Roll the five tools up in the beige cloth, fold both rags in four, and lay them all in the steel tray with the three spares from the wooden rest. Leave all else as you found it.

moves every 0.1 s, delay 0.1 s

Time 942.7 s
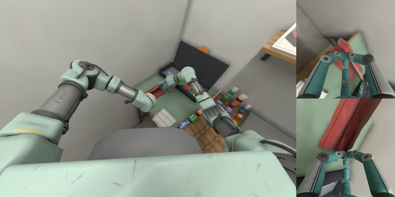C557 R524653383444578527450442564000t500492644i506506643m495505642e578613299 L482651348475579556447440560000t500509645i505495644m495497643e437569321 E497556

R493485507498500497500 L492481509497500498500
R493485508498500497500 L492482509497500498500
R492485509498500497500 L492482510497500498500
R492486509499500497500 L492483510497500498500
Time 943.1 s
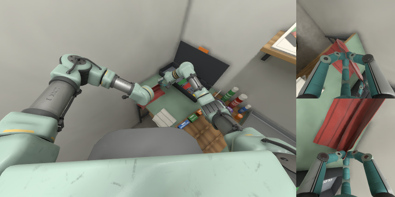C557 R522649385446581525448445565000t500492644i506506643m495505642e576609304 L480645351477582553445444562000t500509645i505495644m495497643e432563322 E497556

R492487510499500497500 L491483511497500498500
R492488510499499497500 L490485512497500498500
R491490510498499497500 L490488512497500498500
R490492510498500497500 L490491512497500499500
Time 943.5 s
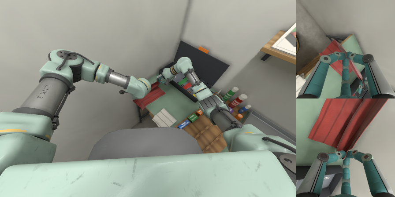C557 R519645389449583523445448566000t500492644i506506643m495505642e572604309 L477640355479584549444448564000t500509645i505495644m495497643e426558321 E497556

R491495510498500497500 L490495511496500499500
R491498510499500497500 L490497510496500498500
R491500510499500497500 L490500510497500498500
R491502510499500497500 L490502510497500498500
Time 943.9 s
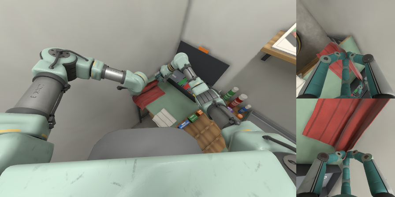C557 R517644393451585521444451567000t500492644i506506643m495505642e568600313 L474639359480586546443451566000t500509645i505495644m495497643e424557320 E497556

R490503510499500497500 L490504510497500498500
R491505510499500497500 L490506511497500498500
R491507510499500497500 L491509510497500498500
R491508509499500497500 L491510510497500499500
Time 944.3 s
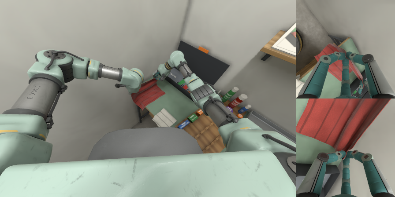C557 R514645396454587520442454567000t500492644i506506643m495505642e562596316 L471640362482588543442455568000t500509645i505495644m495497643e420559319 E497556

R494506506 L493507506
L496504503
hold
hold
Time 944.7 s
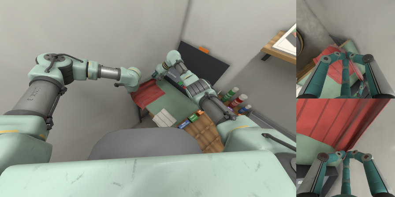C557 R512648399456588519441456568000t500492644i506506643m495505642e556592319 L469644365483590540442458569000t500509645i505495644m495497643e419561319 E497556

hold
hold
hold
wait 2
R502501495 L502502495501500500500
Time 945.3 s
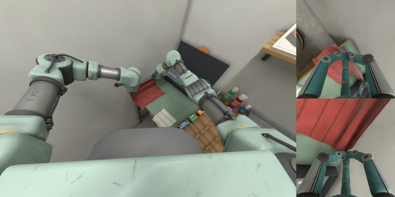C557 R512648399456588519441456568000t500492644i506506643m495505642e556592319 L469644365483590540442458569000t500509645i505495644m495497643e419561319 E497556

R504504492501500502500 L505506491502500501500
R507507489 L507510489503500501500
R508508488502500503500 L508511488504500502500
R508507488502500503500 L508511488504500502500
